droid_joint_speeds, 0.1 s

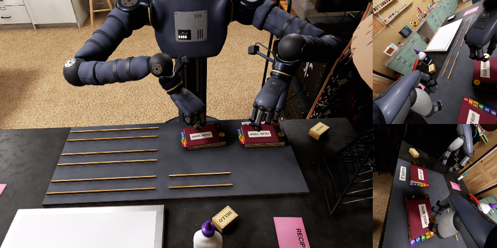R joints 71 33 -71 113 64 -70 22, 482 -8 852, 0 -1 -100, 58 82 -1, 12, tips 15 33 124, 24 59 125, 6 59 125, -10 43 56, -22 42 51. L joints 68 49 -52 106 73 -77 12, 560 185 920, 0 0 -100, -80 60 0, 26, tips 15 -27 124, 23 -67 125, 6 -68 125, -10 -40 66, -21 -39 60. Torso joints 570. Base. Camera 1180 -25 1491, -74 -1 -68, 2 100 -4

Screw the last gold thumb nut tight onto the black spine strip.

[0.07, -0.49, -0.08, -0.36, 0.59, 0.08, -1.11, 1.00, 0.009, -0.011, 0.010, -0.001, 0.010, 0.002, 0.000, 0.000, 0.000, 0.000, 0.000, 0.000, 0.000, 0.000, 0.000, 0.00, 0.00, 0.00, 0.00, 0.00, 0.00, -0.01, 0.73, 0.000, 0.000, 0.000, 0.000, 0.000, 0.000, 0.000, 0.000, 0.000, 0.000, 0.000, 0.000, 0.000, 0.000, 0.000, 0.000, 0.000, 0.000, 0.00]
